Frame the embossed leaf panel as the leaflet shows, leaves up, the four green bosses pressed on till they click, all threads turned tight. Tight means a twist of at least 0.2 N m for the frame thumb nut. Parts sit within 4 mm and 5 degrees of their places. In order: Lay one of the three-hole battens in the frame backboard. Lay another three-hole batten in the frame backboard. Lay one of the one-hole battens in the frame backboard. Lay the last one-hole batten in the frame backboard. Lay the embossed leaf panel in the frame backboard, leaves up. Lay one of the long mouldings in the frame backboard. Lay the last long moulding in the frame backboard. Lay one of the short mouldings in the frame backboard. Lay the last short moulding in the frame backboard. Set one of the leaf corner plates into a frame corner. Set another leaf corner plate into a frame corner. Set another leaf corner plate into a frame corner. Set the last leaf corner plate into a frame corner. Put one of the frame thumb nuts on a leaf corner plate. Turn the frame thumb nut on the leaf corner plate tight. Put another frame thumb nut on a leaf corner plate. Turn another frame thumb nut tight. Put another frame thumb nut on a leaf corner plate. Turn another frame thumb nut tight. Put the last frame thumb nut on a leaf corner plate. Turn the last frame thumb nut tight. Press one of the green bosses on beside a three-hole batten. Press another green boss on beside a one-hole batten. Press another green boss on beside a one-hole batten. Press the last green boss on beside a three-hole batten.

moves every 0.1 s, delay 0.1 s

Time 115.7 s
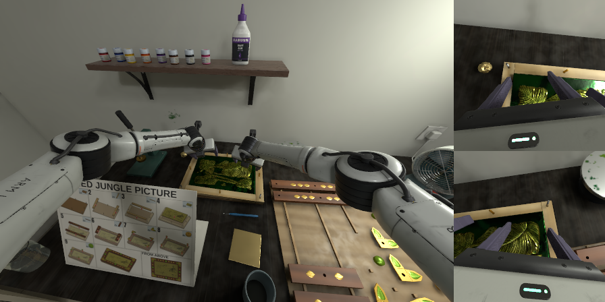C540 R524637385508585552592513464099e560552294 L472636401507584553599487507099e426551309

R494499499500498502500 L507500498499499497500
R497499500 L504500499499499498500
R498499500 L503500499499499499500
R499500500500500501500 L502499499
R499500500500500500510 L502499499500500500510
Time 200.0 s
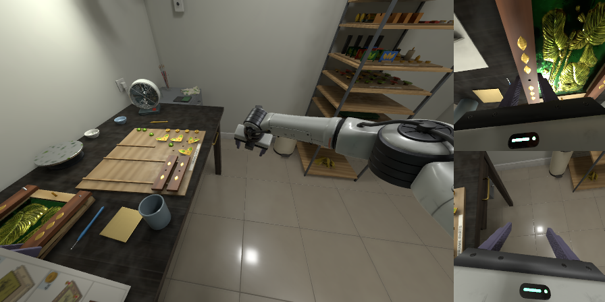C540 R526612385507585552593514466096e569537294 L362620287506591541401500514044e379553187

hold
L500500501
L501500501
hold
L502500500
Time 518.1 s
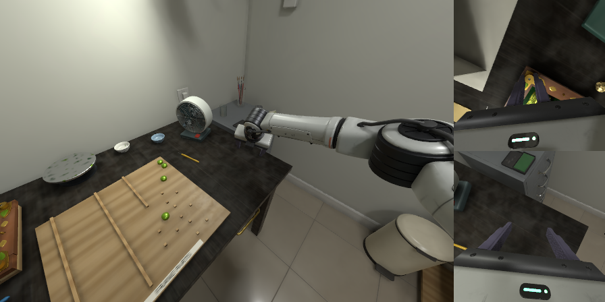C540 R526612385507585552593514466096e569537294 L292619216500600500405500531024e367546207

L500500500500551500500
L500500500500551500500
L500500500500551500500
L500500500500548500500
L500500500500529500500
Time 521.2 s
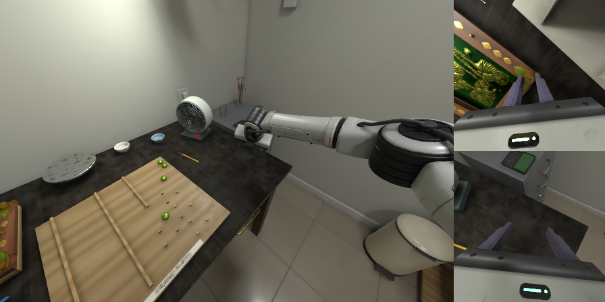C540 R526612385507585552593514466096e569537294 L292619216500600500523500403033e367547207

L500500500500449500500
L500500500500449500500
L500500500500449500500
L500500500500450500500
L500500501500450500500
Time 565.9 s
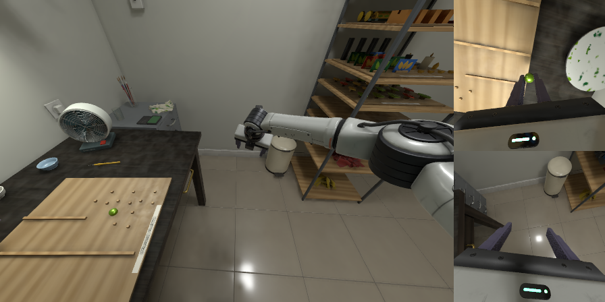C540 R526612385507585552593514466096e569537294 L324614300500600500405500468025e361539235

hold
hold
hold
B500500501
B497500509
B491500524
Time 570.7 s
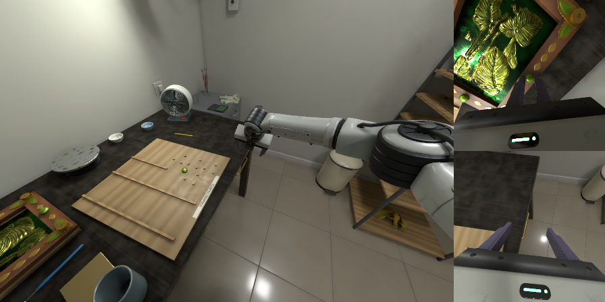C540 R526612385507585552593514466096e569537294 L301620290500600500405500467025e363539250

L500508500
L500509500
L500511500
L500512500
hold
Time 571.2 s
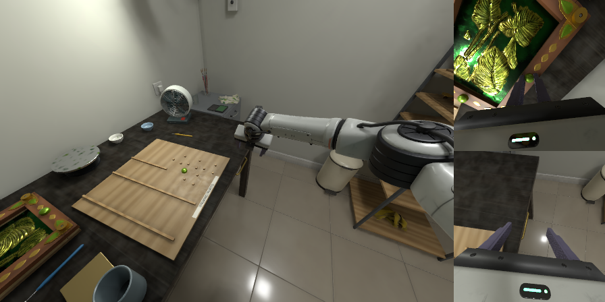C540 R526612385506585552593514466096e568537295 L300621290499600501406500467025e363540252

hold
hold
L500504500
L500499500
L500497500500500500500
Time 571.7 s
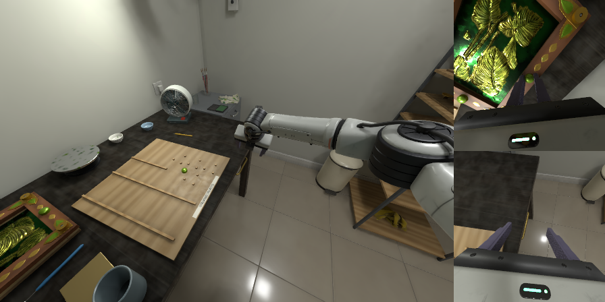C540 R526612385507585552593514466096e569537294 L301621290500600500406500467025e363540250

hold
hold
hold
L500497500500500500510
hold
hold
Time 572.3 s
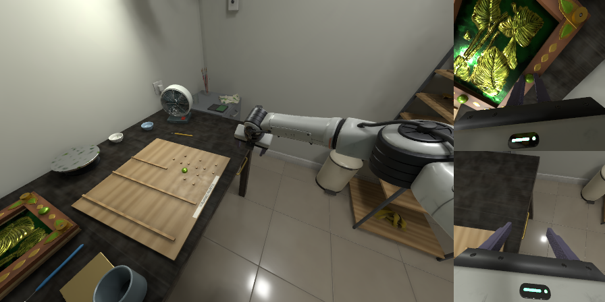C540 R526612385507585552593514466096e570537294 L301621290500600500406500467025e363539250

hold
hold
hold
L505489502500500500505
L512479505
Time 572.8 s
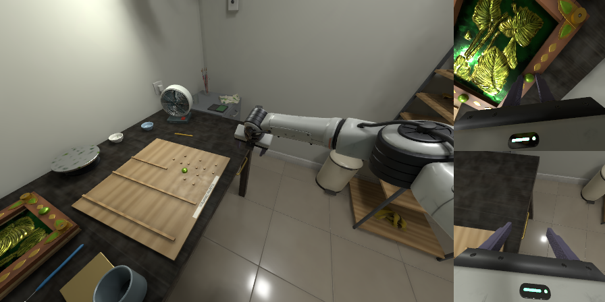C540 R526612385507585552593514466096e569537294 L302618290500600500406500467040e363539248

L525482513
L539490521
L548495525
L553499526e500502490
L555501527e501503497
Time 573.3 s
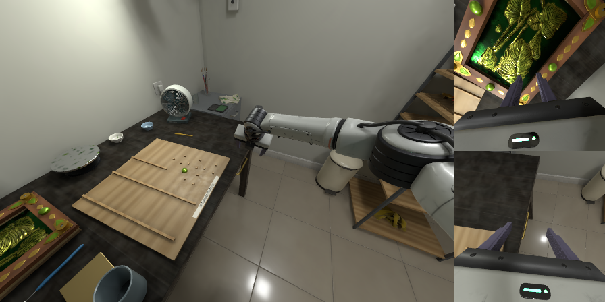C540 R526612385507585552593514466096e569537294 L323612301499600500406499467040e361539237

L555501528500501499500e500502504
L555501528
L555502528
L555501528
L555501528
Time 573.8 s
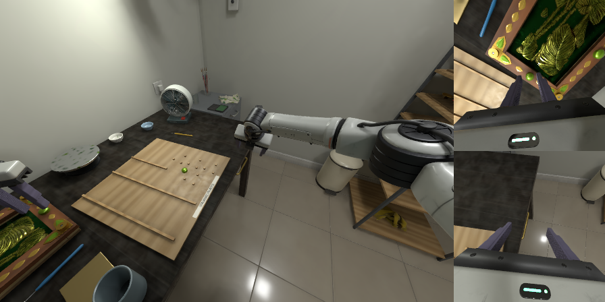C540 R526612385507585552593514466096e569537294 L353613317498600500405499468040e362538243

L554501527500501499500
L554501527
L554500528
L554500528500501499500e510496535
Re500499501 L554501527e514494537
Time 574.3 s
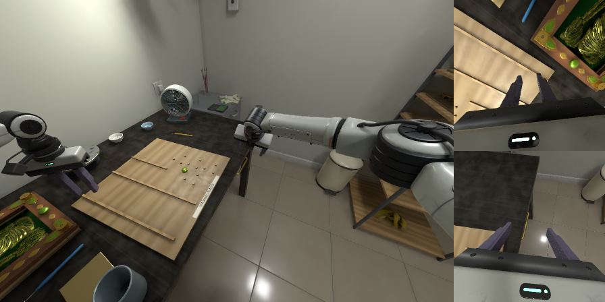C540 R526612385507585552593514466096e569537294 L383613332499600500405499469040e366538260

L554501527e517496538
L553501528e521498538
L553501528e524499540
L553500528e527498538
L554500527501501499500e531497538
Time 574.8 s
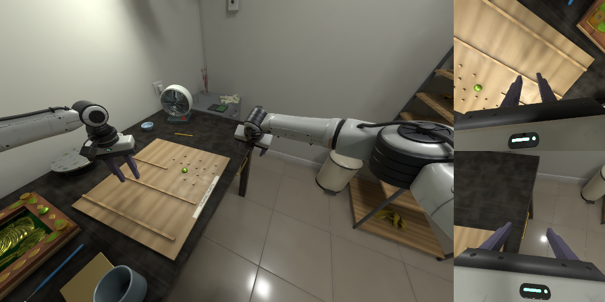C540 R526612385507585552593514466096e569537294 L413614348499600499405499469040e379536283

L554500527
L553500528
L552501527
L550500525500501500500
L542500521
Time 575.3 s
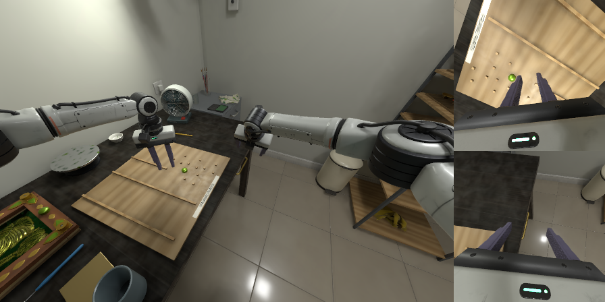C540 R526612385507585552593514466096e569537294 L443614363500600499404499470040e401536302

L532500517
L517500510
hold
hold
hold
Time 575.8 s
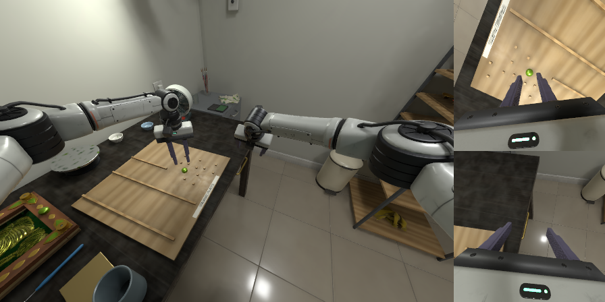C540 R526612385507585552593514466096e569537294 L452614367499600499404499471040e410537306

L500500500
L500505500
L499516501e501504500
L499524502
L500525501
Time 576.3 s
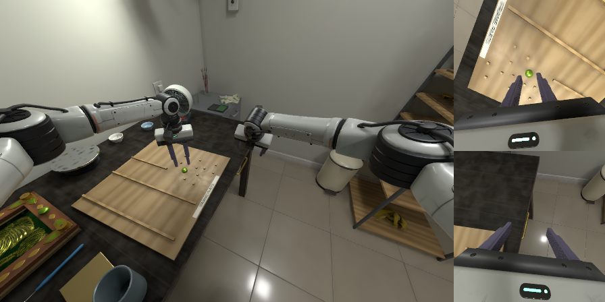C540 R526612385507585552593514466096e569537294 L451620368500600500404500471040e411539306

L500522500
L500518500
L500512500
hold
hold
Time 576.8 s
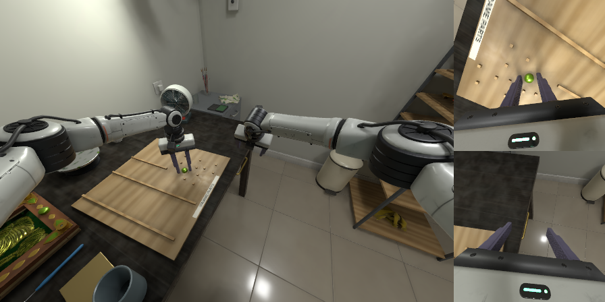C540 R526612385507585552593514466096e569537294 L451628368500600500404500471040e412544306

L500500500501500500461
hold
hold
hold
hold
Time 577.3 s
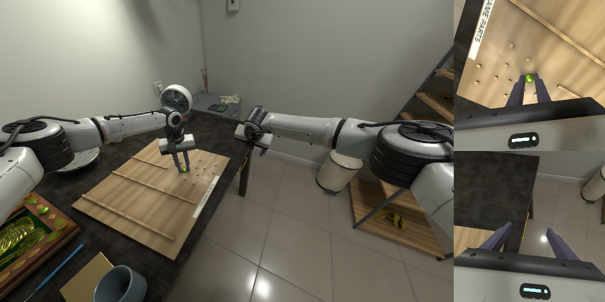C540 R526612385507585552593514466096e569537294 L451628368500600500404500471025e411544306

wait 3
L500492500
L499482500
L496470498
L491464492e484481494
L476472479e468482484
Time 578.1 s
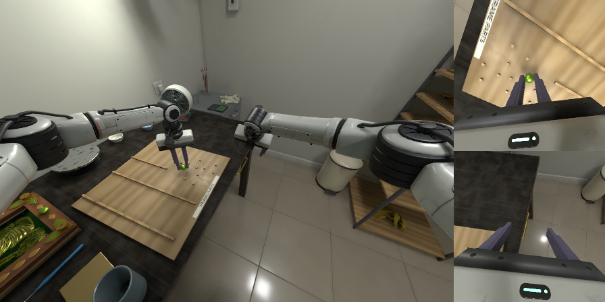C540 R526612385507585552593514466096e569537294 L450618367500600501404500471025e407538305

L461486467e454488474
L454496461
L453499459498501499500
L453500459
L453501459499501500500
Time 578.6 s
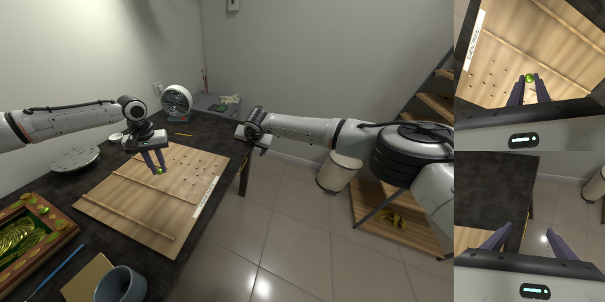C540 R526612385507585552593514466096e569538294 L431613350500600501404501471025e385535290

L452502459
L452501460499501501500
L452501460
L453501460499501500500
L453500459499501500500
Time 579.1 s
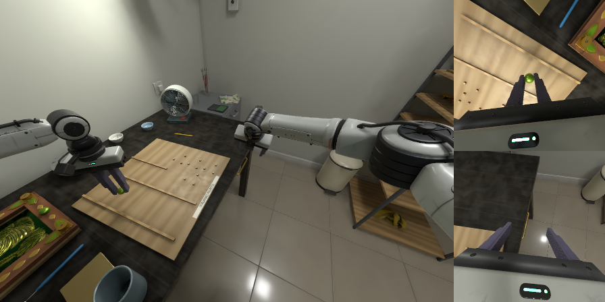C540 R526612385507585552593514466096e569538294 L401613325500600501404500473025e365537256

L453500459
L453501460499501501500e495506447
L453501460499502500500e498507448
L453500461e502507451
L453500460e505506456
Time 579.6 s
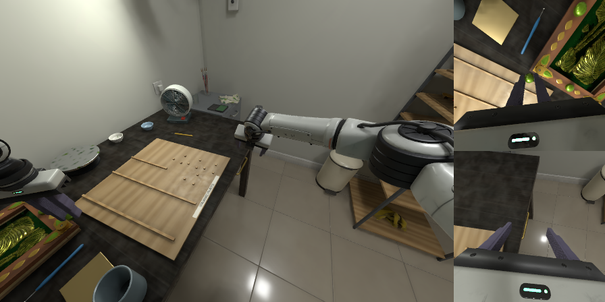C540 R526612385507585552593514466096e569537294 L378613305501600501403501475025e361540231

L453501460499501501500
L453501460
L453500460500501501500
L453500460500501501500e510502471
L453500461e509503477
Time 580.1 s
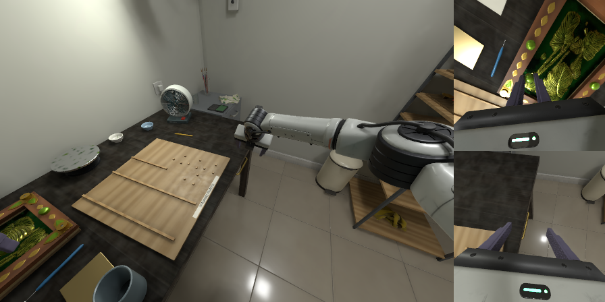C540 R526612385507585552593514466096e569538294 L349613280500600500403501477025e367542206

L453500461500501501500e508503482
L453500460
L453501460499501501500
L454501461
L456500463
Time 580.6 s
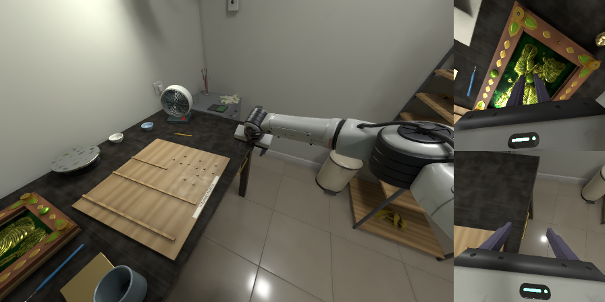C540 R526612385507585552593514466096e569538294 L323614258501600500402501479025e370542200

L463500470
L472500478500501501500
L485500489
hold
hold
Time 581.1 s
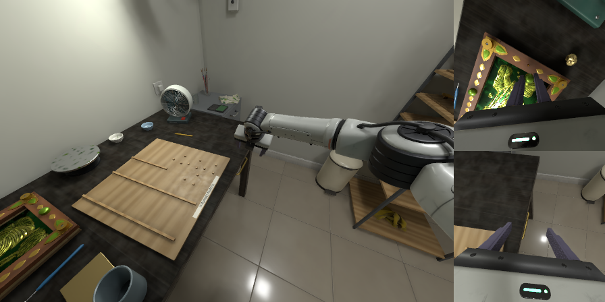C540 R526612385507585552593514466096e569538294 L308614246500600501402500480025e369542201

hold
L500500500
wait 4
L500500501
hold
hold
hold
L502499490
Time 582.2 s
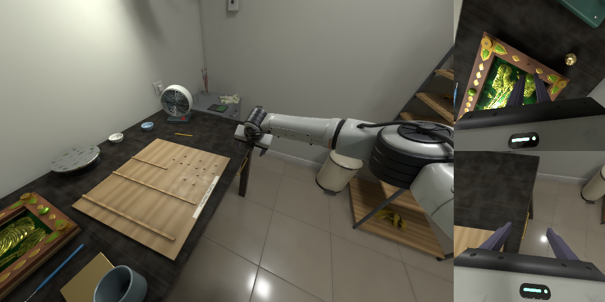C540 R526612385507585552593514466096e569538294 L308614246500600500402500480025e369542201

L504500481
L503505482e506505488
L502511489e503506494
L501511495e501504498
L500507498e501505500
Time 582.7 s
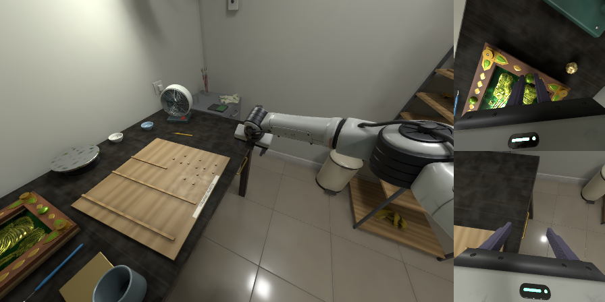C540 R526612385507585552593514466096e570537294 L309616239500600500402500480025e371543196

L500506499e501505500
L500506500e500501500
L500505500
L500503500
L500502500
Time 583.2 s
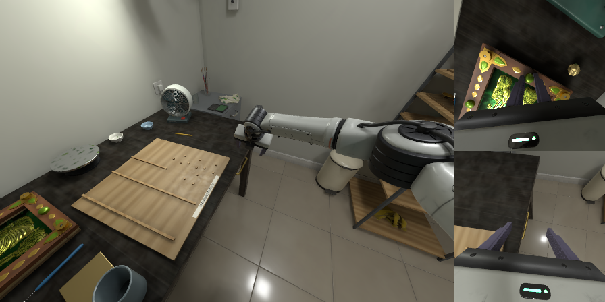C540 R526612385507585552593514466096e569537294 L309619239500600500402500480025e371544196

hold
hold
hold
L500504500
L500507500
L500509500
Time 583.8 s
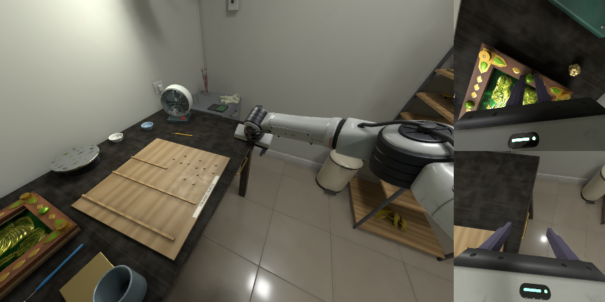C540 R526612385507585552593514466096e569537294 L309620239500600500402500480025e371545197

L500511500
L500512500
hold
hold
L500504500
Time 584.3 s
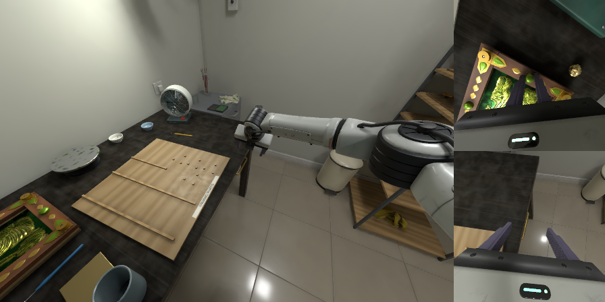C540 R526612385506585552593514466096e569537295 L309621239499600500402499480025e371545197

L500498500
L500497501
hold
hold
hold
L500496501500500500510
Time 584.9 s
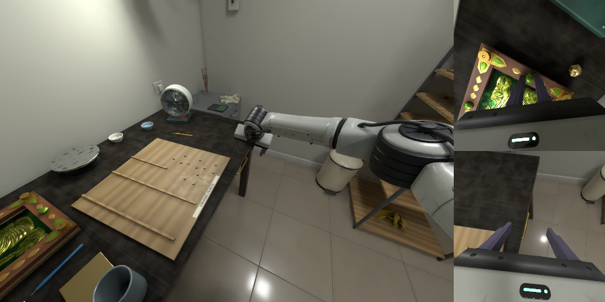C540 R526612385507585552593514466096e570537294 L310620238500600500402500480025e372544196

L500496501500500500509
hold
hold
L500500499
hold
hold
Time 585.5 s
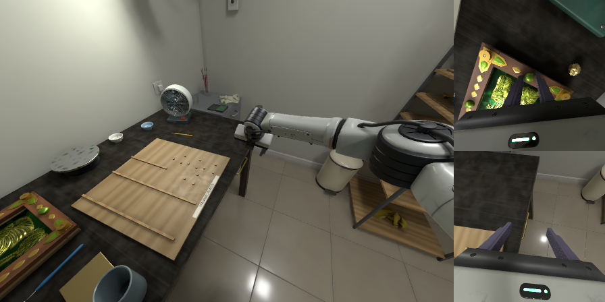C540 R526612385507585552593514466096e569537294 L309620239500600500402500480034e371544197

hold
L503489501500500500540
L507477504500500500540
L519473512500500500540
L531473520500500500540
